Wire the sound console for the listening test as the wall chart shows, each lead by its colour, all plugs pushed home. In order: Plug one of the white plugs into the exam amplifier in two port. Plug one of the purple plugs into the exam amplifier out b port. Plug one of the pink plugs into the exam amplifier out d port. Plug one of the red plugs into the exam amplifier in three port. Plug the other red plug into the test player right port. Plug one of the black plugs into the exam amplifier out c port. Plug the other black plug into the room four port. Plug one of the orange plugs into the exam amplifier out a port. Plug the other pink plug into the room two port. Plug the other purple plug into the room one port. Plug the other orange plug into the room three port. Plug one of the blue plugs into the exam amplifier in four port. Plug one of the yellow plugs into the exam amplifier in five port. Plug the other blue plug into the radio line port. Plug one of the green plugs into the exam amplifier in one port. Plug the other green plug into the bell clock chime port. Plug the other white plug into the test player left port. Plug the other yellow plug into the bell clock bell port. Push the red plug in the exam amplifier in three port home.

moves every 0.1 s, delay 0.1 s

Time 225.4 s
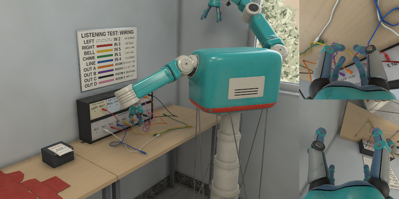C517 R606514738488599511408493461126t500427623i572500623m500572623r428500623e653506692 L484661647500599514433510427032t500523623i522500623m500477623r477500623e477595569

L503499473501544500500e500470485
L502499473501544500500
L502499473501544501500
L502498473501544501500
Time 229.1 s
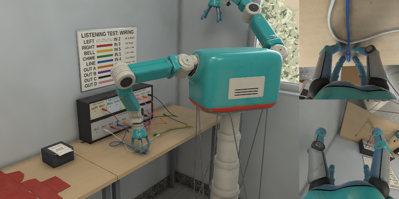C517 R606515739488599511408493461126t500427623i572500623m500572623r428500623e653506692 L492682603512599489500511599027t500520622i520500622m500480623r479500623e473572568

Lt500496500i496500500e499500502
Lt500496500m500505500r505500500
Lt500496500i496500500m500505500r505500500
Lt500496500i496500500m500505500r505500500
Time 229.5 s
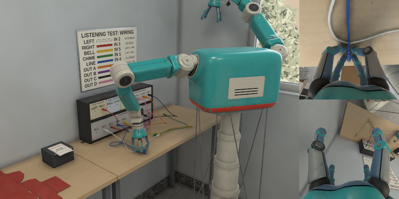C517 R606514738488599511408493461126t500427623i572500623m500572623r428500623e654506692 L492682603512599488500512599018t500515623i517500623m500484623r484500623e472571569

Lt500496501m500501500r503500500
Lt500496501i496500501r500500499
Li496500500r499500499
Lt500499500i499500500m500502499r502500499
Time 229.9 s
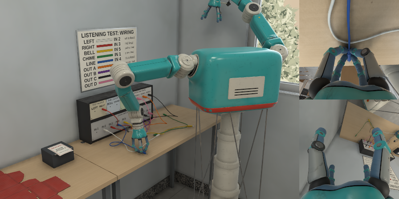C517 R606514738488599511408493461126t500427623i572500623m500572623r428500623e654506692 L492682603512599488500512599012t500511623i513500623m500486624r486500624e472571569

Lt500489493i485500491m500519490r518500491
Lt500479485i471500478m500532478r531500479
L500499498t500474480i466500471m500536470r536500471
L500497499i468500472m500537469r536500469
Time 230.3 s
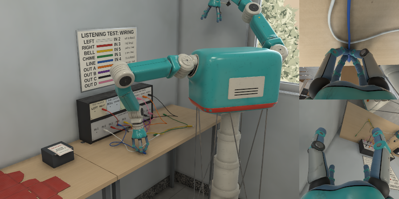C517 R606514738488599511408493461126t500427623i572500623m500572623r428500623e654506692 L492682603512599488500512599005t500505620i508500621m500487623r488500623e472571569

L500493500i468500471m500537467r537500467e496490508
L499482500t500483487i474500479m500532475r531500475e491471522
L500474500t500485489i476500482m500530478r529500478e490459533
L501475499e493461534
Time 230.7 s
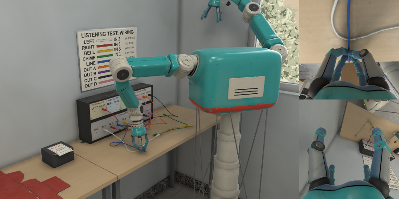C517 R606514738488599511408493461126t500427623i572500623m500572623r428500623e654506692 L492677603512599488500512599005t500505620i508500621m500487623r488500623e470565573

L501481499
L500489499
hold
hold
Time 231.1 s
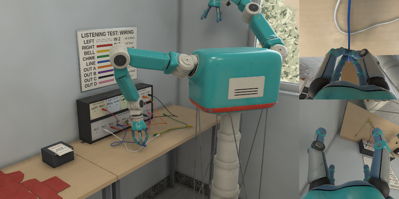C517 R606514738488599511408493461126t500427623i572500623m500572623r428500623e653506692 L492671603512598488500512599005t500505621i508500621m500487623r488500623e469553585

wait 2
L500499500
hold
L499500500
hold
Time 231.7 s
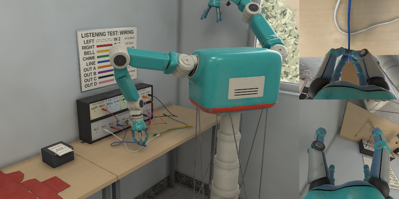C517 R606514738488599511408493461126t500427623i572500623m500572623r428500623e653506692 L492671603513598488500512599005t500505621i508500621m500487623r488500623e469553585

L500499500
hold
hold
L499494504500493500500
L498488509500485500500
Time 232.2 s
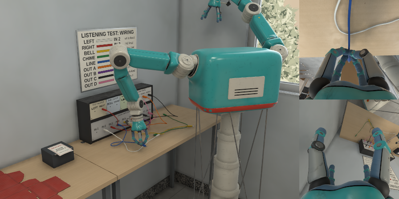C517 R606514738488599511408493461126t500427623i572500623m500572623r428500623e653506692 L492671603513598488499512599005t500505621i508500621m500487623r488500623e469553584

L496480517500475500500
L495474524500465500500
L495470527501460500500
L495470527501458500500t500482487i473500478m500533474r532500474e514465530
